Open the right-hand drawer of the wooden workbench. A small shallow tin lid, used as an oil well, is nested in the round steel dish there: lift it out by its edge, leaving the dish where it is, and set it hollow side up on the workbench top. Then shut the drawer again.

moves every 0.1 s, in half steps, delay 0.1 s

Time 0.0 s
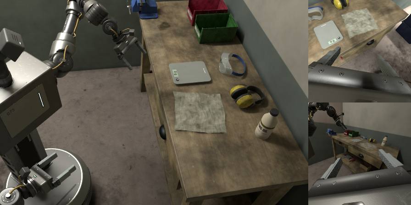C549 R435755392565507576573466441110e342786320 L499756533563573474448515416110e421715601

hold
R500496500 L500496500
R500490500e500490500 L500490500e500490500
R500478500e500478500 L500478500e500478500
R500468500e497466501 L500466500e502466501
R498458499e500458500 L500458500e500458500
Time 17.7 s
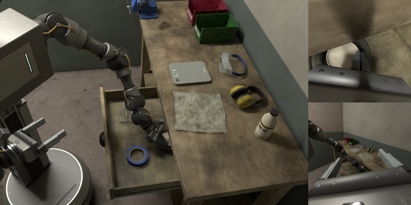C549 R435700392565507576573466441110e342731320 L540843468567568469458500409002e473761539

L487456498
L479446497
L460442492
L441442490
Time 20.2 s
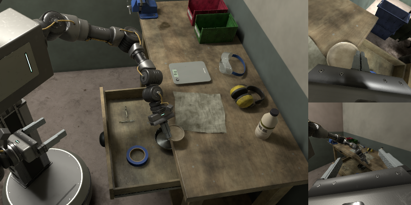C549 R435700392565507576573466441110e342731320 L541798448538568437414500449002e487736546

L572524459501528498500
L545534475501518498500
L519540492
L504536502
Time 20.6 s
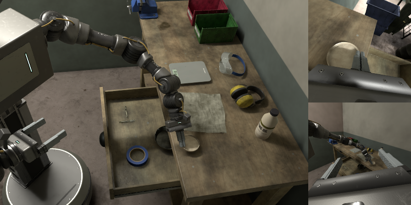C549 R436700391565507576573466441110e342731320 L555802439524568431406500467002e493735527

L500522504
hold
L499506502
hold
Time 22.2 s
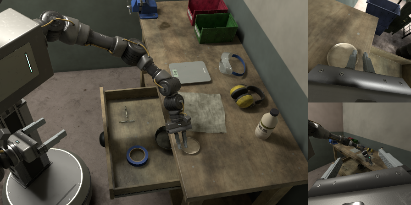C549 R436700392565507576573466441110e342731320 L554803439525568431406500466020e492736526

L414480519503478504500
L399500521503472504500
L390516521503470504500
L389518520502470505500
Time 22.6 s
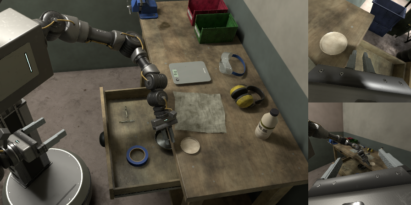C549 R435700392565507576573466441110e342731320 L537800443534570438413499451020e489737541

L388518522504470506500
L390520523505470504500
L388520522505470504500
L390520523503470504500
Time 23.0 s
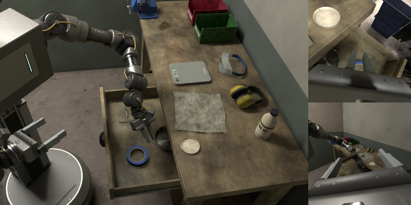C549 R435700392565507576573466441110e342731320 L515804448544573448425498434020e483742549

L391518524503470504500
L391520526505472504500e476540491
L389520525505470504500
L389520525505470504500
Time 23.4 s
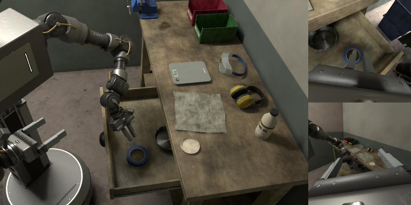C549 R435700392565507576573466441110e342731320 L493808453551575459440498420020e478750549

L389520525505470504500e462560469
L389520525505470504500e460560463
L389520525505470504500e453562458
L388522527505470504500e449562458
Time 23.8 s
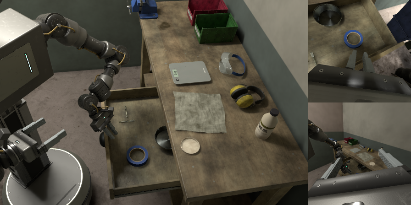C549 R435700392565507576573466441110e342731320 L471811458556578472457498410020e471761544

L392530527505470504500e447560457
L398544529505472504500
L423568532503480504500
L449590533502488501500
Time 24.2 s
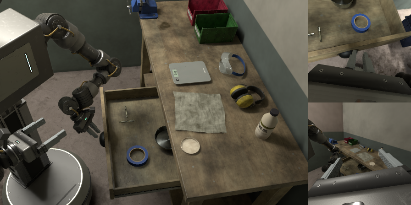C549 R435700392565507576573466441110e342731320 L450818463558580485476499403020e461772536

L472600531502494501500
L487594527
L494576522
L498552514
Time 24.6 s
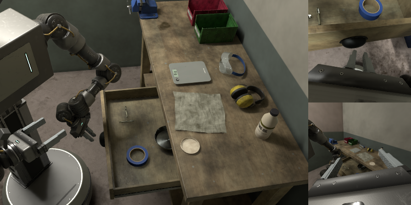C549 R435700392565507576573466441110e342731320 L445837469558580488479500402020e461774529

L498526508
L500510504
hold
hold
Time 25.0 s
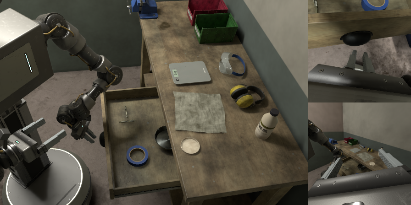C549 R435700392565507576573466441110e342731320 L445842470558581488479500402020e463773525

hold
L506500501
L514500502
L524500505500498500500
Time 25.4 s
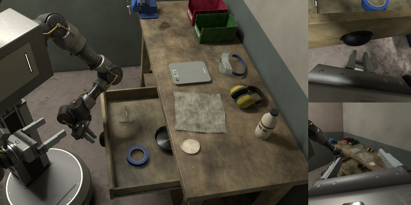C549 R435700392565507576573466441110e342731320 L445842470558581488479500402020e463773525

L532500506501498498500
L548500507500496496500
L566500511501492494500
L586500514499490493500
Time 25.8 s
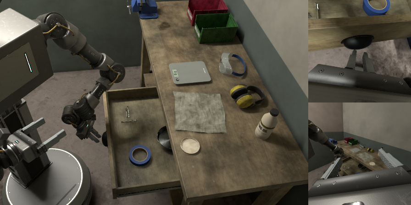C549 R435700392565507576573466441110e342731320 L452842472559580489482500402019e467770526

L602498517500488491500
L613498518501488489500
L617498520501486489500
L617498520499486488500
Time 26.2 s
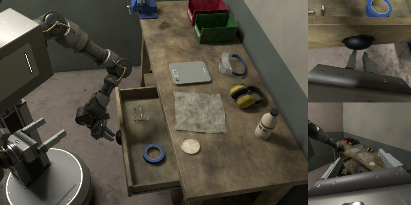C549 R435700392565507576573466441110e342731320 L469842475563577494489501401020e475762526

L614498521499488488500
L615498519501488489500
L615498519501486489500
L614498521501486489500
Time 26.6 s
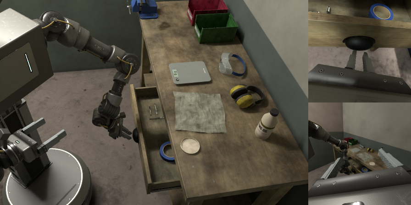C549 R435700392565507576573466441110e342731320 L495842479569572500499501400020e485750522

L612500520501488489500
L612500520501488489500
L612500520501488489500
L608498520500488491500
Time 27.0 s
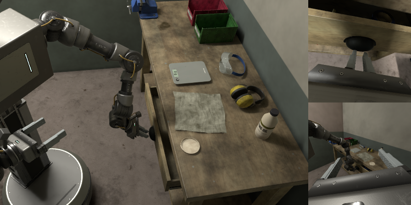C549 R435700392565507576573466441110e342731320 L517842483574567507508501400020e490743518

L604498518500488491500
L588498515500490491500
L569500513501492494500
L543500507500494496500
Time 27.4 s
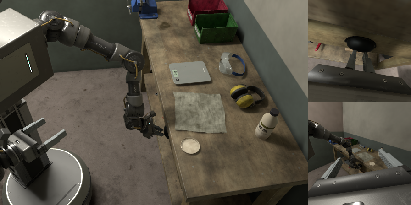C549 R435700392565507576573466441110e342731320 L536842486577562512516500401020e491740515

L527500504
L516500503
L512500503
L510500502
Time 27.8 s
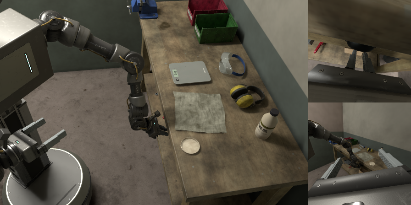C549 R435700392565507576573466441110e342731320 L542842487578561514518500402020e491741514

L510498502
hold
hold
hold
L496494500501500498540
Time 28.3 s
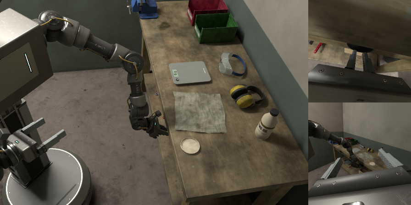C549 R435700392565507576573466441110e342731320 L542842487577562514518500402020e491741514

L478488496501500498540
L451484492500500500540
L431478487500500500540
L421474485500500500540
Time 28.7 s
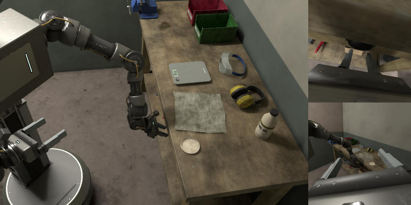C549 R436700392565507576573466441110e342731320 L538840487577562514518500402047e491740515

L425474486500500500540
L441480490500500500536
L461486493
L482494496
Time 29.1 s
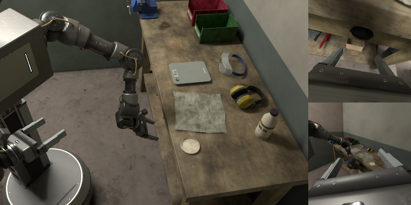C549 R435700392565507576573466441110e342731320 L525836484577562514518500402095e490743521

L492498498
hold
hold
hold
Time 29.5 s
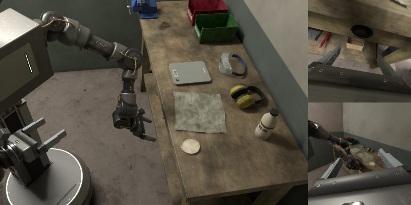C549 R435700392565507576573466441110e342731320 L521834483577562514518500402110e489745522

hold
hold
hold
hold
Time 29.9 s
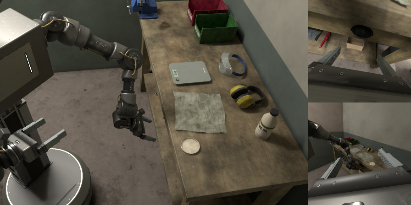C549 R435700392565507576573466441110e342731320 L521834484577562514518500402110e489745522

hold
hold
hold
hold
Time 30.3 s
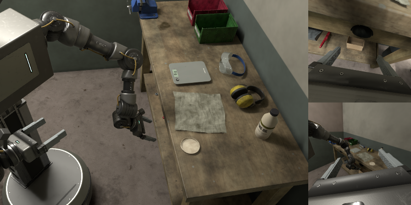C549 R435700392565507576573466441110e342731320 L521834484577562514518500402110e489745522

done
